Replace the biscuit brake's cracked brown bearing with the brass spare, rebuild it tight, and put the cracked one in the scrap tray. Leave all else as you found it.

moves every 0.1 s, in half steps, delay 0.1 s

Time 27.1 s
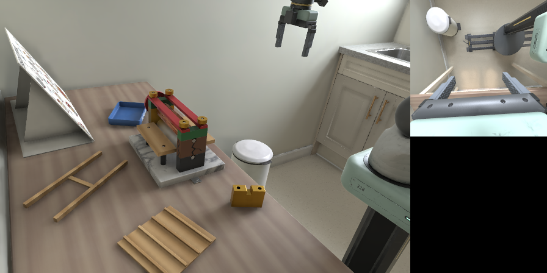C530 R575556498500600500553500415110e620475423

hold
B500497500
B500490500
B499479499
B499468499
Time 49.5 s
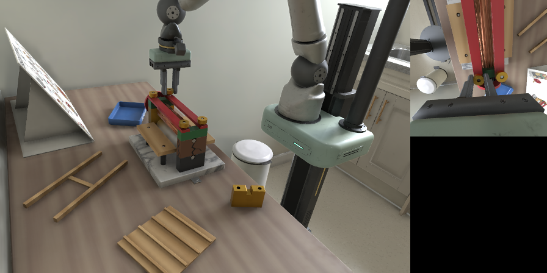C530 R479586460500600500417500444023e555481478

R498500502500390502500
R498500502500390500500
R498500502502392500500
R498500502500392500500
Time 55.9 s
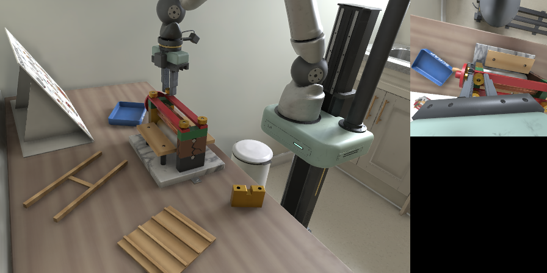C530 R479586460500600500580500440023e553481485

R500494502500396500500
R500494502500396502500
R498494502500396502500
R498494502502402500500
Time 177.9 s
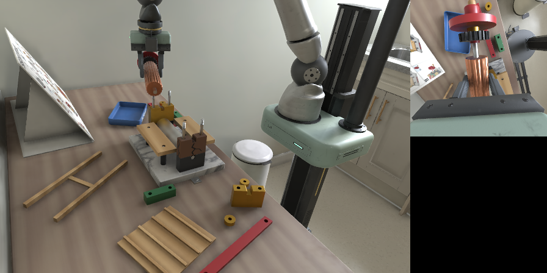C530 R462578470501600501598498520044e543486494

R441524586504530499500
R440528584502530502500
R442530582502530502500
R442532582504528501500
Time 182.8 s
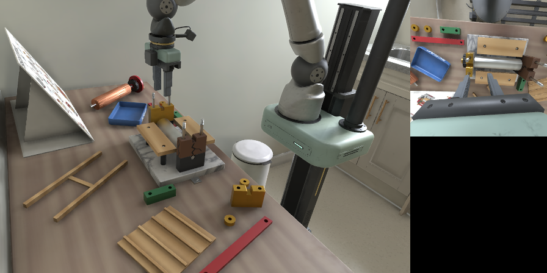C530 R477582447501600502564501423040e550483480

R559514412498512500500
R559516412498510500500
R559520414498510500500
R551524427498510500500
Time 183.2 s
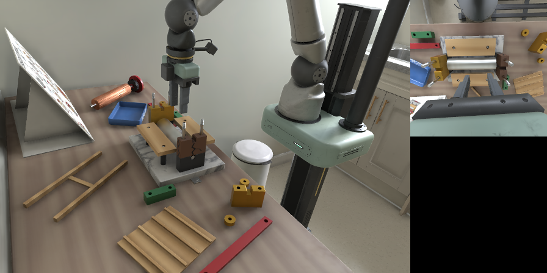C530 R490585427500600501557500417040e554482473

R541528440498508500500
R524538467500504500500
R508548487
R500550498
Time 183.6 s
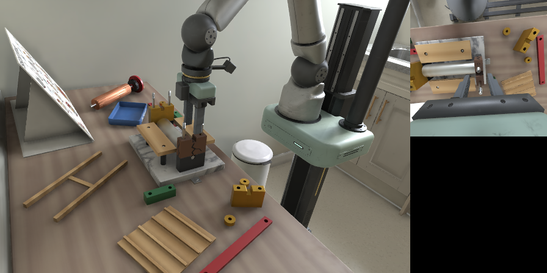C530 R499591414500600500552500414040e554484467

R498546500
R500534502
R500520502
R500508500
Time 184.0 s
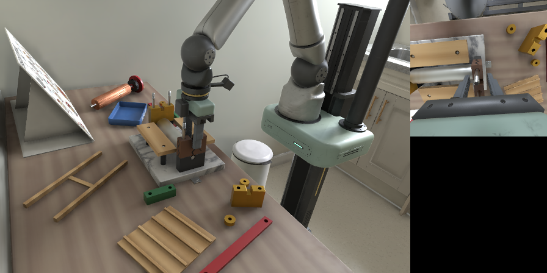C530 R499601414500600500552500414040e550487464

hold
hold
R500500500500500500460
hold
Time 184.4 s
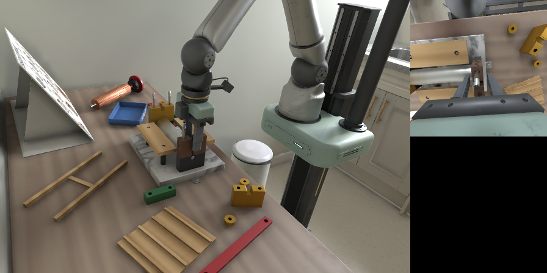C530 R499602414500600500552500414040e549487464

hold
hold
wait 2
R500486500
R500470500
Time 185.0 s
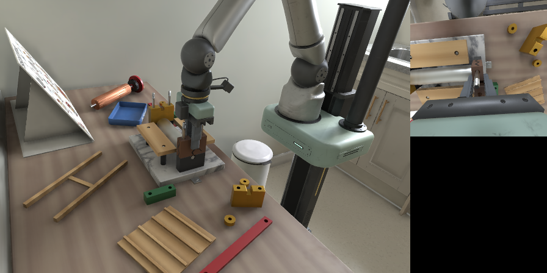C530 R499602414500600500552500414022e549487464

R500452500
R500440500
R500436500
R500436500
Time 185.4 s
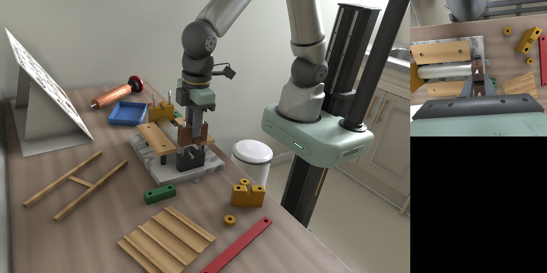C530 R499592414500600500552500414022e553484467

R500438500
R500438500
R500440500
R498444502
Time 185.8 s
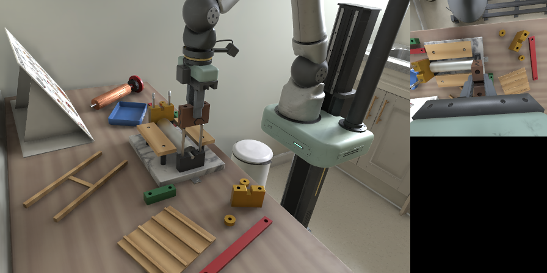C530 R499578414500600500552500414022e558481470

R490458513
R478476531
R460488553
R445492572
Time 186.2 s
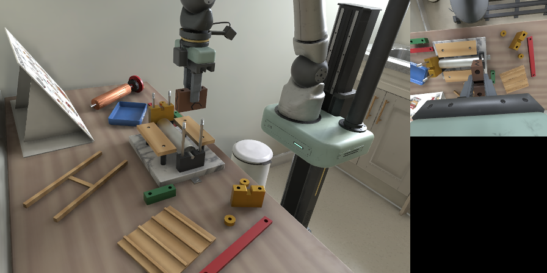C530 R496571419500600500552500414022e561480472

R438498581
R438502583
R438506583e473508526
R438508583500498502500
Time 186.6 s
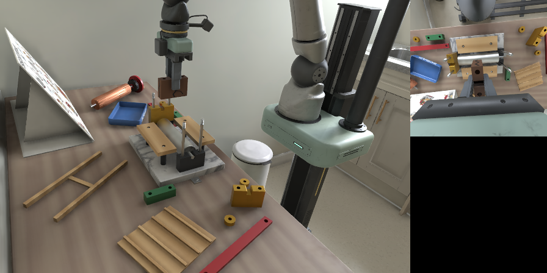C530 R482571436500600500552500414022e557480477

R438512583
R438514581
R438518581
R440520580
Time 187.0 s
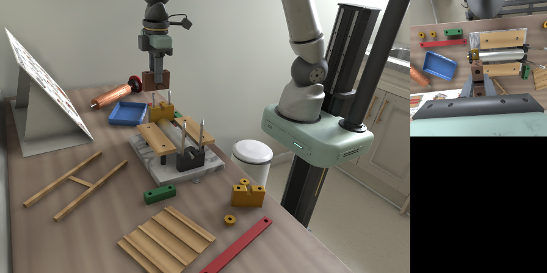C530 R468575455500600500553500415022e550483482

R441524578500498500500
R439530578
R441536578
R445540576
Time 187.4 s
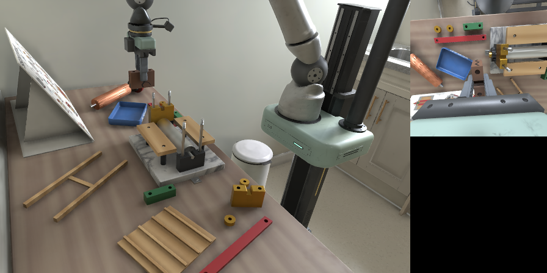C530 R455581472500600500553500415022e539488486

R446550569
R450558565
R457570556
R467574545
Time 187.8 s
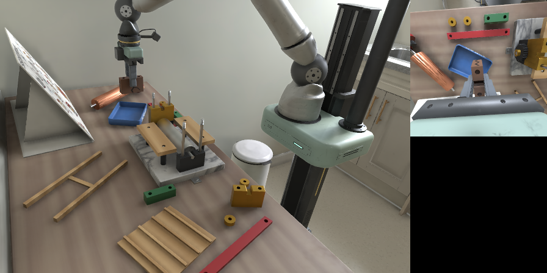C530 R443594487500600500553500415022e528497492

R479568527
R490554513
R497532504
R500516500
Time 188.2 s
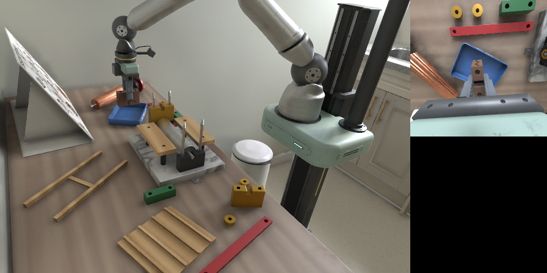C530 R439608493500600500553500415022e519506495

R502506500
hold
R500496500500498500500
hold
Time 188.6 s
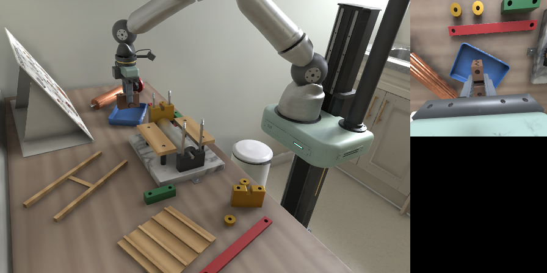C530 R439610493500600500553500415022e518507495

hold
R500510500
R500522500
R500530500
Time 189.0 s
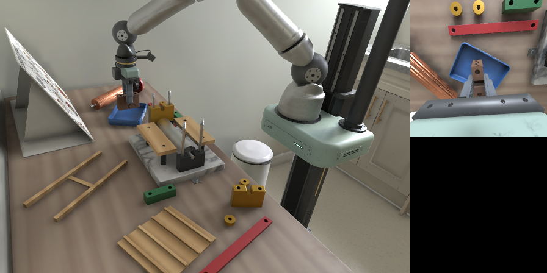C530 R439611493500600500554500416022e518507495

R502530500
R502524500
R500514500
R500504500
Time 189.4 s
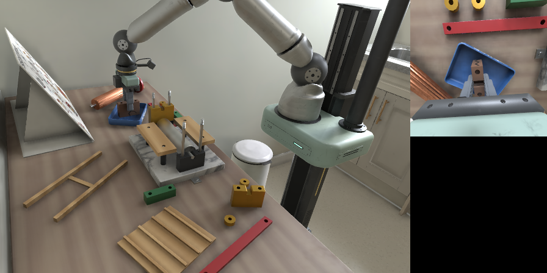C530 R439618493500600500554500416022e516510495

hold
hold
R500500500500500500518
hold
hold
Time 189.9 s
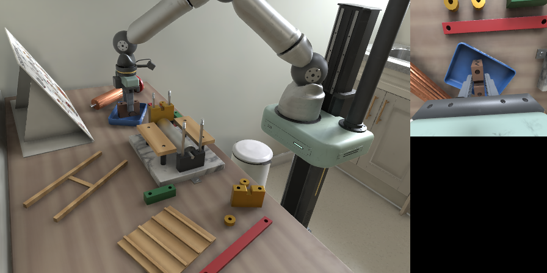C530 R439618493500600500554500416039e515511495

hold
R500494500
R500478500
R502458500
R502438498
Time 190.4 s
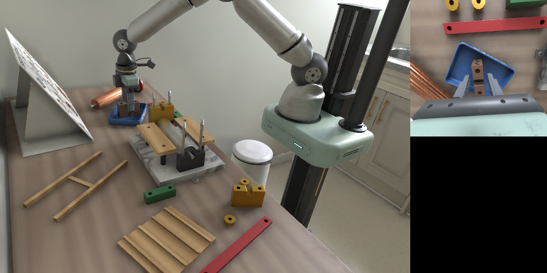C530 R439616493500600500554500416040e516510495

R510424487500502500500
R526414470500504500500
R543418454500506500500
R553430443500508500500
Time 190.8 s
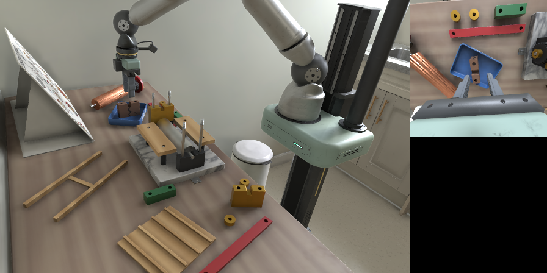C530 R442600490500600500553500415040e523501493

R560444434500510498500
R564452429500510498500
R567462427500510500500
R569468425500510500500
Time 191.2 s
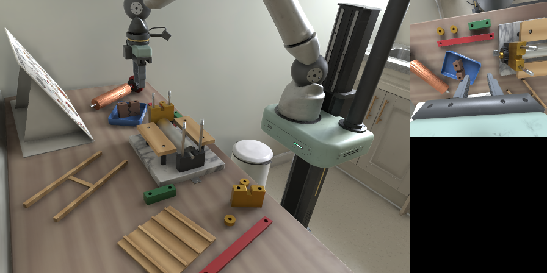C530 R455587476500600500547500412040e537490487

R571474422500510498500
R571480422500510498500
R571484422500512500500
R570488420500512500500
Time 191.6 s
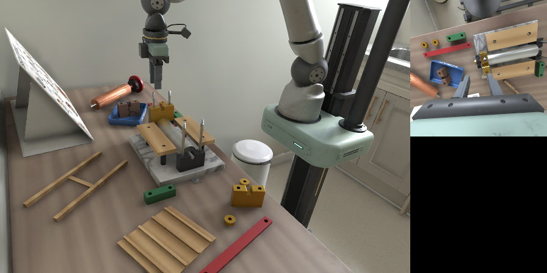C530 R471581459500600500540500408040e549483482

R572492420500510498500
R572494420500510498500
R572498420500510500500
R572502420500510500500
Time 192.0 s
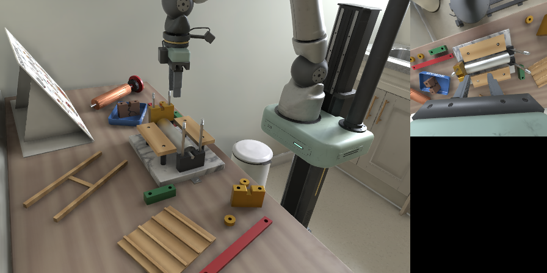C530 R486579441500600500531500405040e559480478

R573504422500512498500
R571508422498512498500
R570512420498510500500
R570516420500510500500
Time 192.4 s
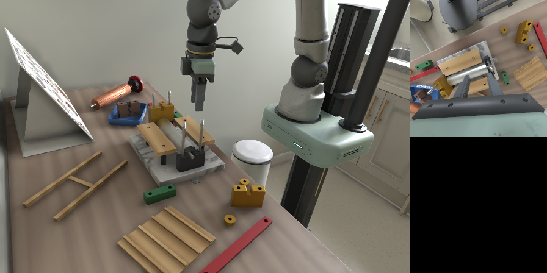C530 R503580423500600500523500403040e564478474

R571522422500510500500
R571526422500510500500
R569534425500510500500
R565542427500510500500e487516461
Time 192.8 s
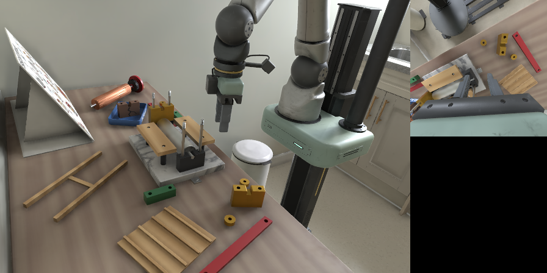C530 R518584406500600500515501401040e566479467

R560552432498510500500e484520456
R555564439498508498500
R544568452500506498500
R525562473500504500500
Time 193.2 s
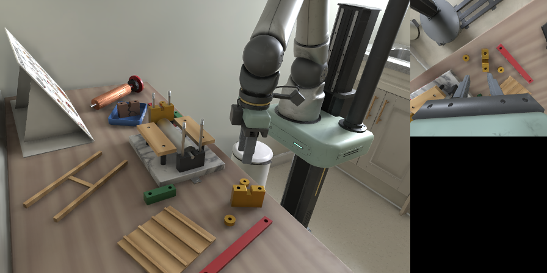C530 R532596391500600500508500400040e563484457

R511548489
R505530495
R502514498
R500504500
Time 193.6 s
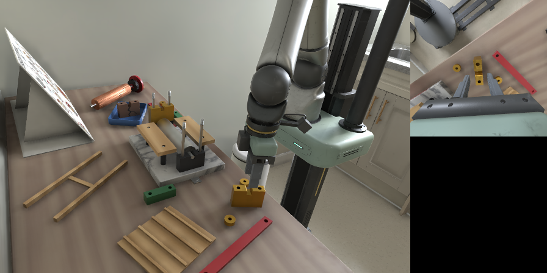C530 R536607387500600500506500400040e561488450

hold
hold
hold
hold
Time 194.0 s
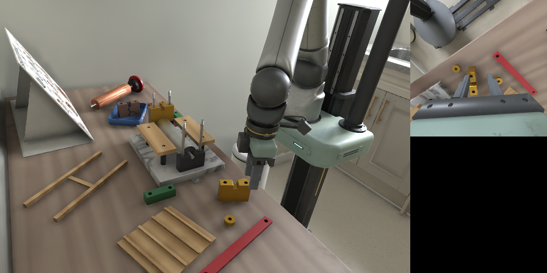C530 R536607387500600500506500400040e560488449

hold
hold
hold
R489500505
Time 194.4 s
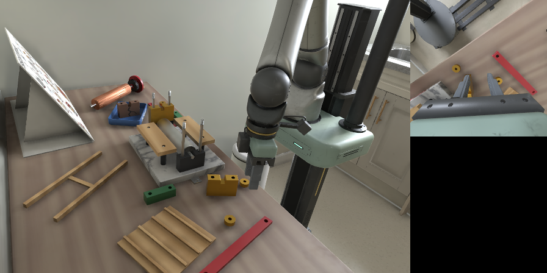C530 R536607387500600500506500400040e560488449

R475500513
R459500525
R448500531
R451500528
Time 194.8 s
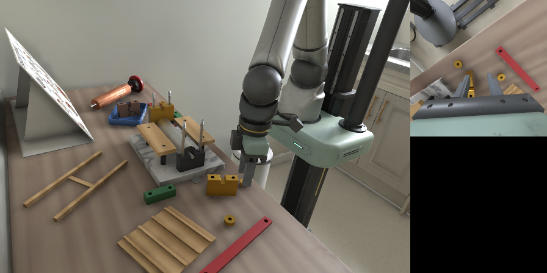C530 R530607390500600500506500400040e559488451

R462500521500498500500
R475500513
R485500508
hold
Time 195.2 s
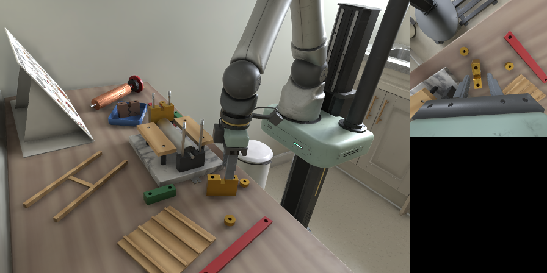C530 R522607395500600500507500400040e555488453

hold
hold
R498510502
R494522503
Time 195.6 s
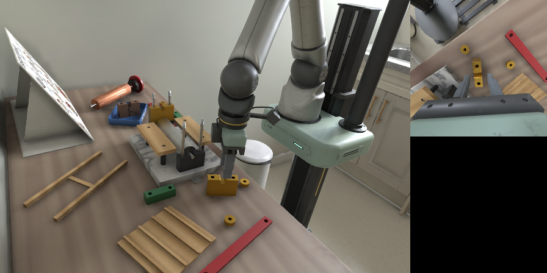C530 R521607395500600500507500400040e555488454

R490532503
R491538505
R494538503
R498534500
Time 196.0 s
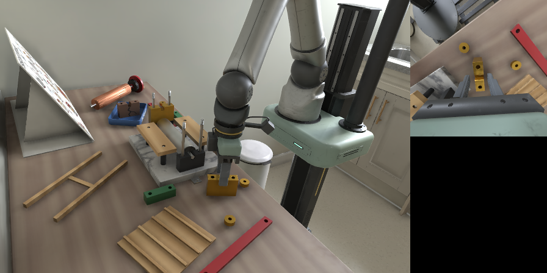C530 R519615396500600500507500400040e552491451

R500522500
R500512502
R500506500
hold
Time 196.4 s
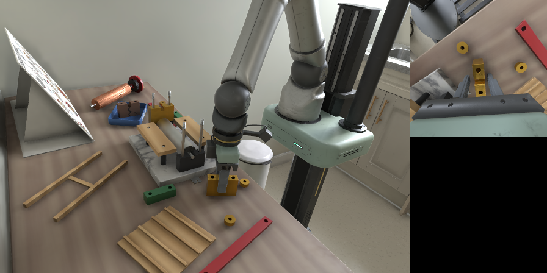C530 R519619396500600500507500400040e550493449

hold
R500500500500500500460
hold
hold
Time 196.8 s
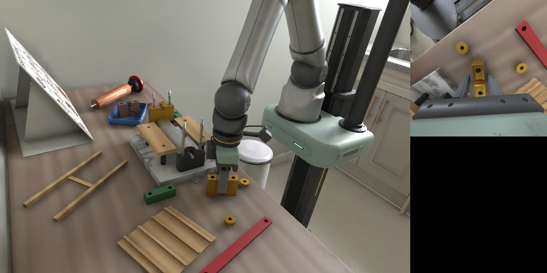C530 R519619396500600500507500400025e550494448

hold
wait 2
R500486500
R500470502
R496442502498498500500
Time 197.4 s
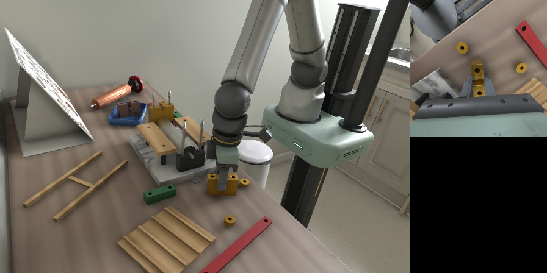C530 R519619396500600500507500400022e550493449

R491418507500494500500
R483404512500490500500
R478402517500486500500
R471406524500480500500
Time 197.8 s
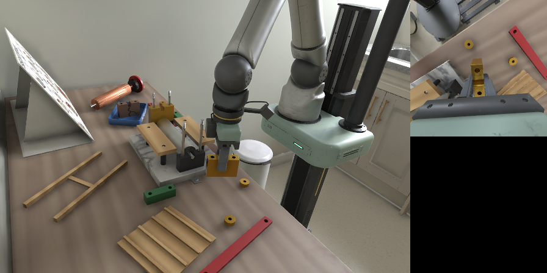C530 R517603398500600500512500401022e555487457

R465410529500478500500
R460414535500474500500
R454420538500470500500
R451434541500468500500
